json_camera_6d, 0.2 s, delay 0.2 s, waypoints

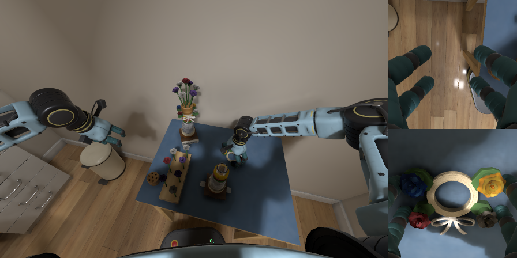R 191 133 707, 0 63 78, -49 -68 55, 92, tips 18 -54 131, 19 53 131, -19 55 131, -19 -54 131. L -296 34 522, 6 37 93, 98 15 -12, 41, tips 19 29 132, 19 -29 131, -19 -28 131, -19 28 131. Base. Camera 649, 0 -63 -78
{"right": {"position": [0.191, 0.133, 0.707], "rotation": [-0.873, 0.376, -0.310, -0.487, -0.679, 0.550], "gripper": 0.092, "thumb": [0.018, -0.054, 0.131], "index": [0.019, 0.053, 0.131], "middle": [-0.019, 0.055, 0.131], "ring": [-0.019, -0.054, 0.131]}, "left": {"position": [-0.296, 0.034, 0.522], "rotation": [0.184, -0.918, 0.351, 0.981, 0.151, -0.120], "gripper": 0.041, "thumb": [0.019, 0.029, 0.132], "index": [0.019, -0.029, 0.131], "middle": [-0.019, -0.028, 0.131], "ring": [-0.019, 0.028, 0.131]}, "base": [0.000, 0.000, 0.000]}

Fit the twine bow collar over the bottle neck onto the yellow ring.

{"right": {"position": [0.190, 0.116, 0.684], "rotation": [-0.871, 0.380, -0.310, -0.490, -0.675, 0.551], "gripper": 0.072, "thumb": [0.018, -0.047, 0.133], "index": [0.019, 0.038, 0.133], "middle": [-0.019, 0.039, 0.133], "ring": [-0.019, -0.038, 0.132]}, "left": {"position": [-0.296, 0.034, 0.521], "rotation": [0.192, -0.919, 0.345, 0.979, 0.158, -0.126], "gripper": 0.040, "thumb": [0.019, 0.028, 0.132], "index": [0.019, -0.028, 0.131], "middle": [-0.019, -0.028, 0.131], "ring": [-0.019, 0.028, 0.131]}, "base": [0.000, 0.000, 0.000]}
